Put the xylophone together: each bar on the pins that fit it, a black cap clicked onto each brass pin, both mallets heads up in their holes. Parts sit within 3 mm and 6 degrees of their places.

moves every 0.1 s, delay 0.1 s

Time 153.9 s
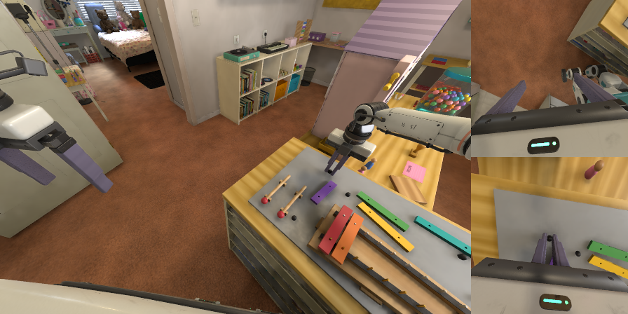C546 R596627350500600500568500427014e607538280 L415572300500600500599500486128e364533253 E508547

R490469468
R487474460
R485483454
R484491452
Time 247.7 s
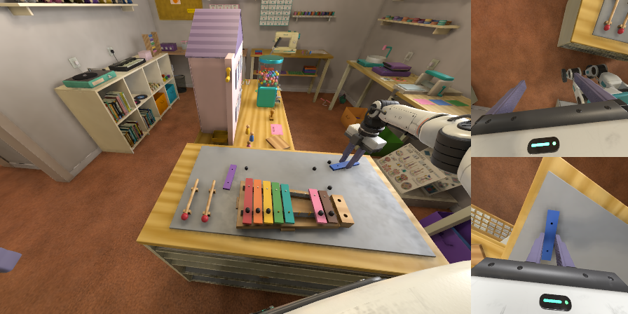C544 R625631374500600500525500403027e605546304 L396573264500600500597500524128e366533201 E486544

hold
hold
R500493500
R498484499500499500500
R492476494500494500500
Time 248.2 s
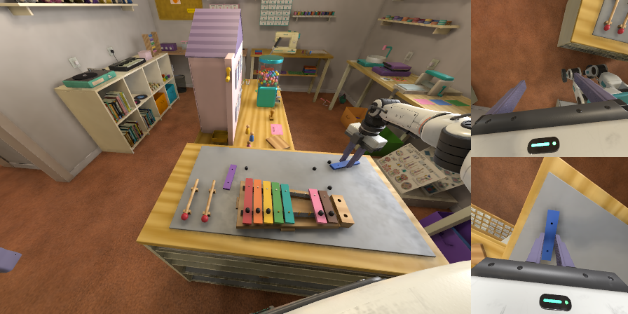C544 R625629374500600500526500403027e605545303 L396573264500600500597500524128e365533201 E486544

R485471489500488500500
R478470483500485501500
R473474479499484501500
R468482477499483500500
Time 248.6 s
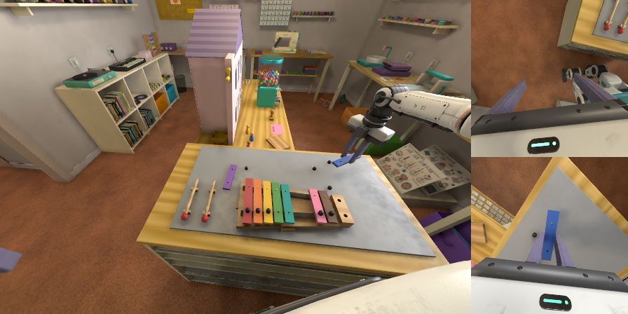C544 R617617368500600501543501410027e615536295 L396573264500600500597500524128e366533201 E486544

R465489474499482500500
R462494472499482501500
R460498471499483501500
R459500471499483501500
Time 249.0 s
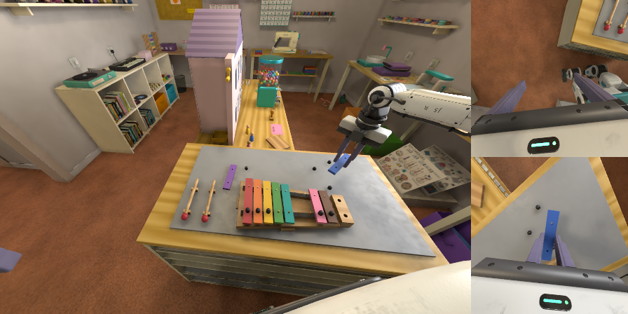C544 R601612357501600501566500425027e623534286 L396573264500600500597500524128e366533201 E486544

R459501470499482501500e504497493
R460501470499482501500
R460500470499483501500
R460500470499483500500
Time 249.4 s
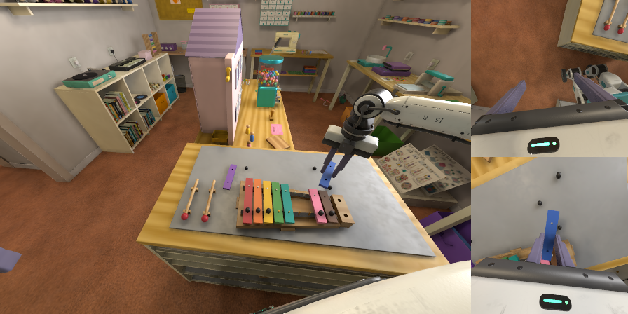C544 R583612344500600500584500445027e625533282 L396573264500600500597500524128e366533201 E486544

R459500471499483500500
R460500471500483501500
R461501471500483501500
R464503473499484501500e490495513
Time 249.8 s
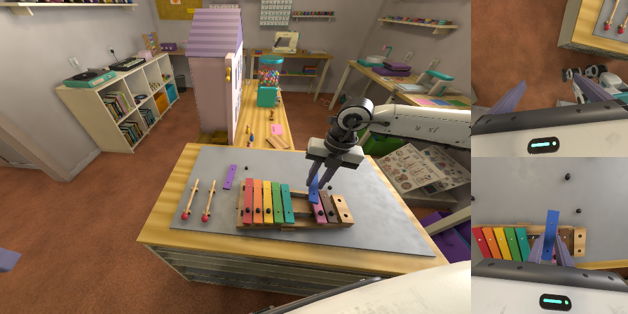C544 R565612330501600501595500469027e624533284 L396573264500600500597500524128e366533201 E486544

R468505477499486500500
R479506485499490500500
R489508492500494501500
R496506496500497501500
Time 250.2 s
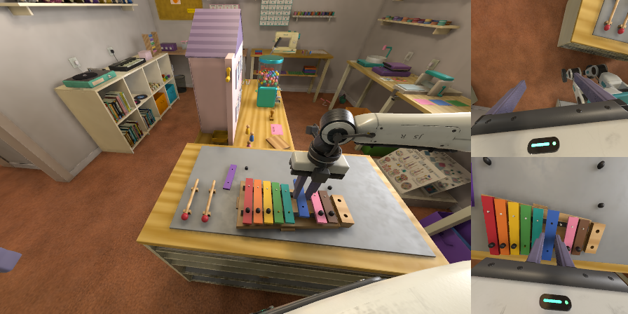C544 R554614322501600500599499487027e620532290 L396573264500600500597500524128e366533201 E486544

R499503499
hold
hold
hold
R500503500
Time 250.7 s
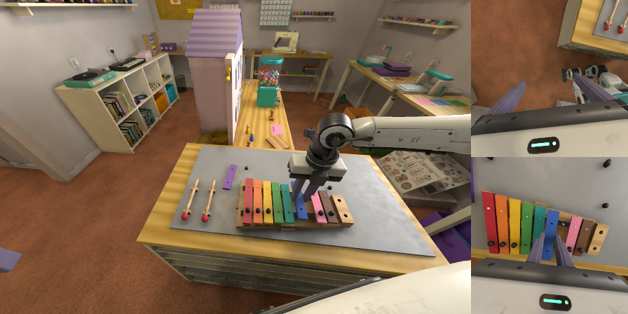C544 R553616321500600500599500489027e619532290 L396573264500600500597500524128e366533201 E486544

R500506500
R500508500
R500508500
R500508500
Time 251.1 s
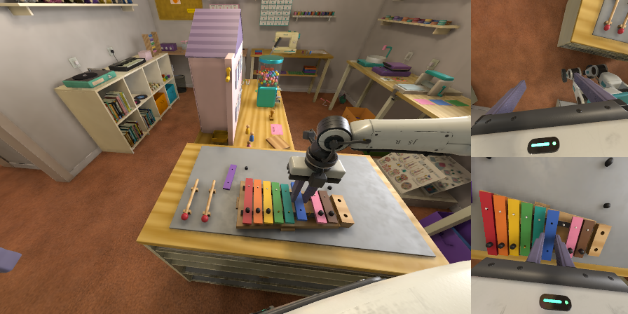C544 R553618321500600500599500489027e619533291 L396573264500600500597500524128e366533201 E486544

R500508500500500500518
hold
hold
hold
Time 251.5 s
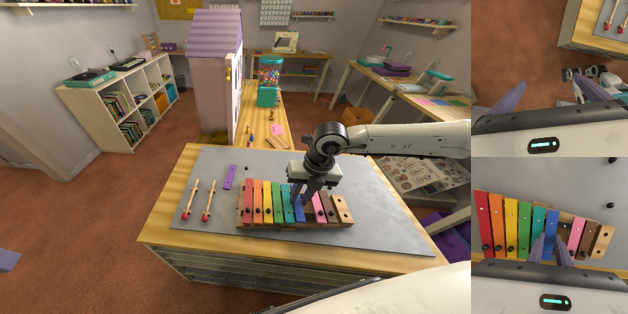C544 R553621321500600500599500489028e619534291 L396573264500600500597500524128e366533201 E486544

hold
hold
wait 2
R499493501
R495486503
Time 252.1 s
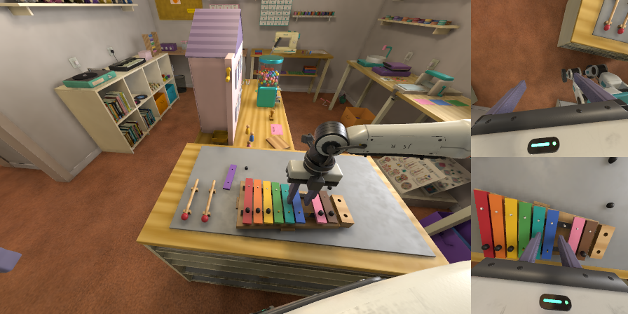C544 R553621321500600500599500489045e619534291 L396573264500600500597500524128e366533201 E486544

R481487512500501500500
R467492521500502500500
R459496525500503500500e462493533
R456498527e457493532
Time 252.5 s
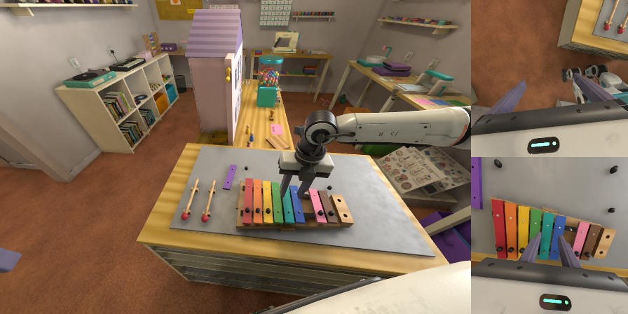C544 R545616327500600500599500487045e612532298 L396573264500600500597500524128e365533201 E486544

R456500528500502500500
R455500528500503500500
R455500528501503501500
R456500528501502501500
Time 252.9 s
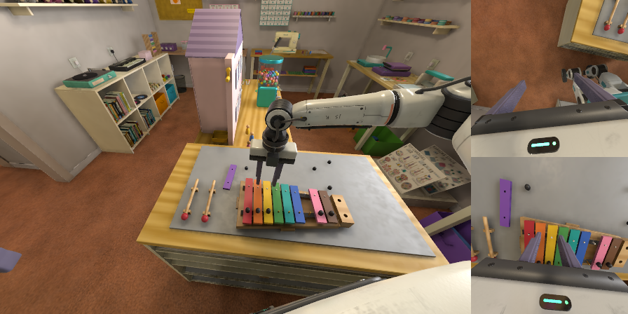C544 R525616339501600499599499483045e592530311 L396573264500600500597500524128e366533201 E486544

R456501527501502501500
R456504527501503500500
R460511526
R466516522501502501500
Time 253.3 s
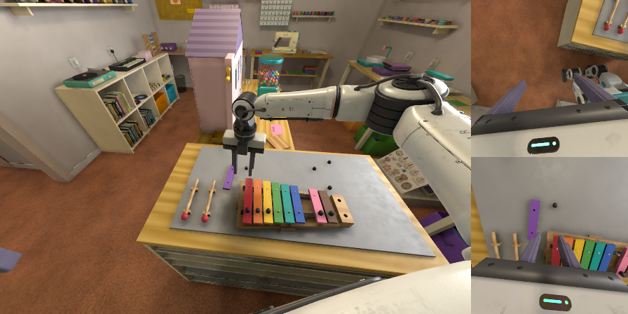C544 R505616351501600499598499479045e570533318 L396573264500600500597500524128e366533201 E486544

R479518514
R492517507
R499511503
hold
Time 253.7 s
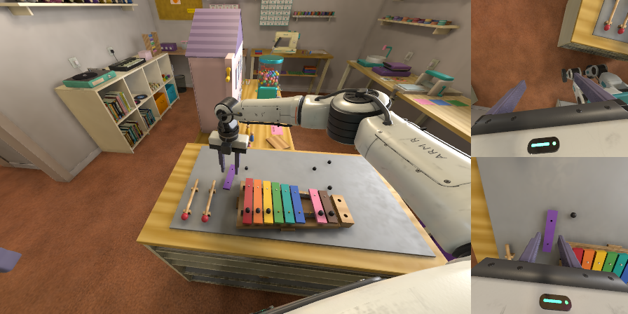C544 R495624358500600499597500478045e556539319 L396573264500600500597500523128e366533201 E486544

R500500501
hold
R500501501
R500506500
R500512500
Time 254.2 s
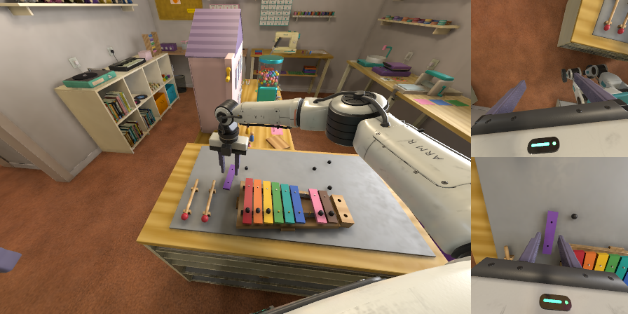C544 R495625358500600500597500478045e556540319 L396573264500600500597500524128e366533201 E486544

R500515501
R500514501
R500508500
hold
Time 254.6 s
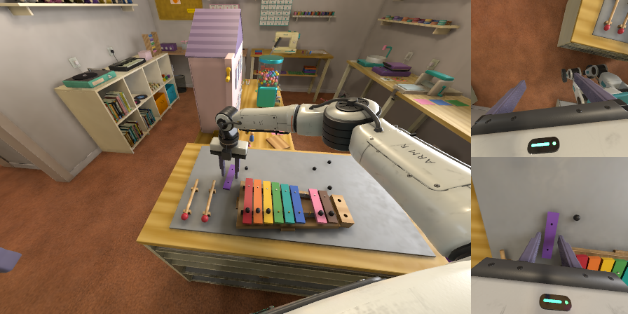C544 R495631358500600500597500478045e555543318 L396573264500600500597500524128e366533201 E486544

hold
R500500500500500500460
R500500500500500500460
R500500500500500500460
hold
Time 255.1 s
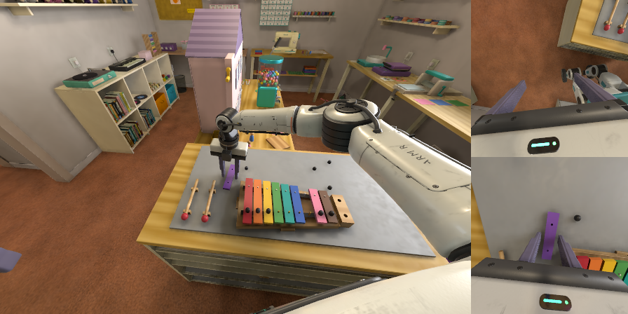C544 R495631358500600500598500478045e555543318 L396573264500600500597500524128e366533201 E486544

R500500500500500500472
hold
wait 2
R500492500
R502483499
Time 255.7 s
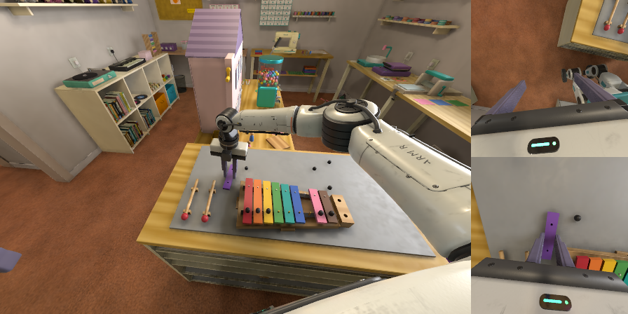C544 R495631358500600500598500478027e555543318 L396573264500600500597500524128e366533201 E486544

R510473494500499500500
R520468489
R530469484499498500500
R538474479e544478494
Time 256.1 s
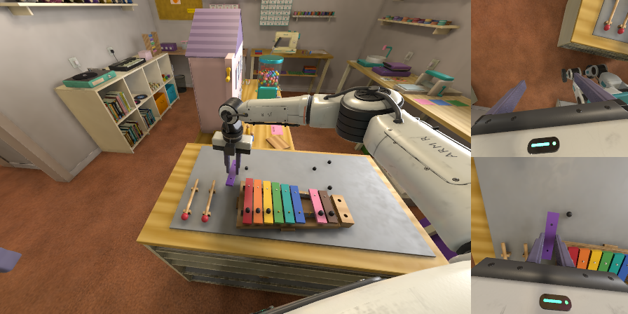C544 R499620356500600501598500479027e563536319 L396573264500600500597500523128e366533201 E486544

R543483476499498499500
R545492474499497499500
R546498474
R547500474499498500500
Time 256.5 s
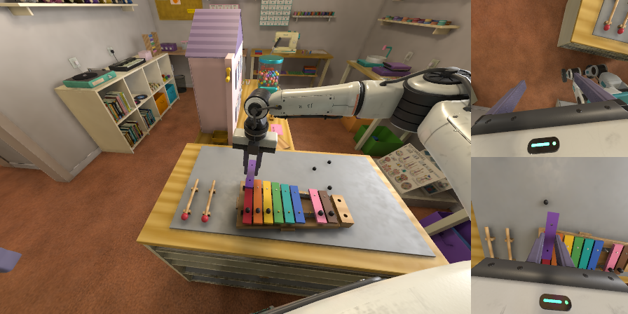C544 R515612347500600501598500482027e584529314 L396573264500600500597500524128e366533201 E486544

R547501474499498500500
R546501474499498499500
R546500474499498499500
R546500475500498499500
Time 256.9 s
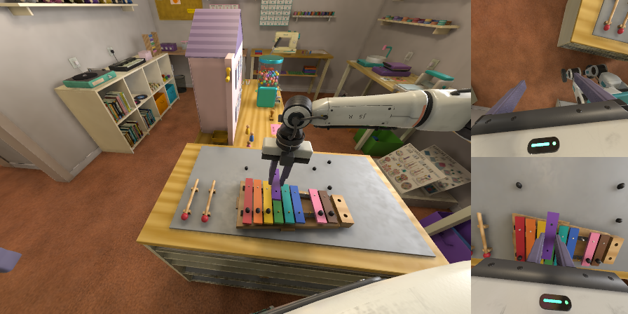C544 R538612334500600500599500485027e605530303 L396573264500600500597500524128e365533201 E486544

R544502476499498500500
R539505478499498500500
R527508485
R514509492500499499500
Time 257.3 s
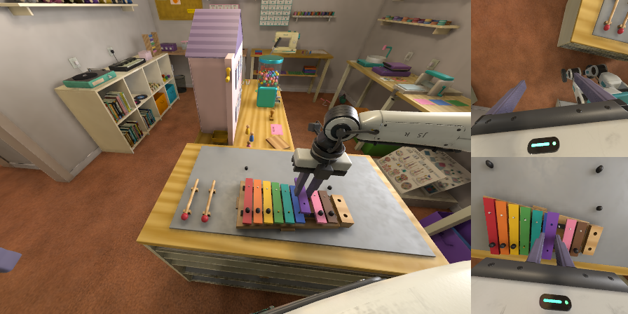C544 R557613323499600500599501488027e622533286 L396573264500600500597500524128e365533201 E486544

R506506497
R502502499
hold
hold
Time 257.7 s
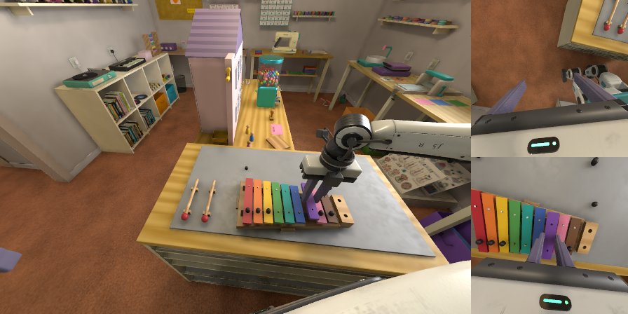C544 R561616321500600500599500489027e625535283 L396573264500600500597500524128e366533201 E486544

hold
R500504500
R500507501
R500508501
R500508500
